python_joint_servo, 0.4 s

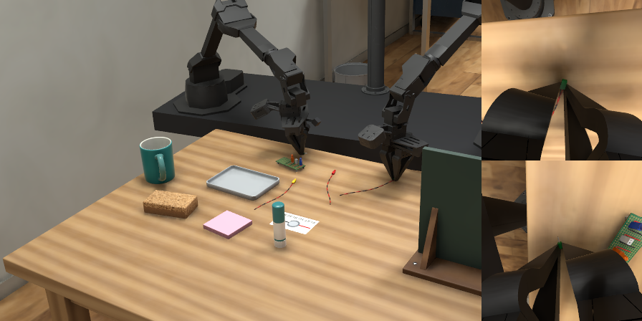R joints 57 40 66 4 73 130, 341 -21 12, -5 4 -100, 96 26 -4, 4. L joints 33 16 108 -1 52 8, 400 248 13, 7 -4 -100, 43 90 0, 6. Camera 1861 679 791, -78 -45 -43, -47 88 -7
right.servo_j([0.986, 0.706, 1.148, 0.070, 1.280, 2.271])
right.gripper.move(0.004)
left.servo_j([0.582, 0.278, 1.880, -0.009, 0.901, 0.146])
left.gripper.move(0.006)

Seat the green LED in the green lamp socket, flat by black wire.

right.servo_j([0.924, 0.620, 1.192, 0.215, 1.210, 2.333])
right.gripper.move(0.000)
left.servo_j([0.607, 0.203, 1.833, -0.022, 0.946, 0.227])
left.gripper.move(0.000)
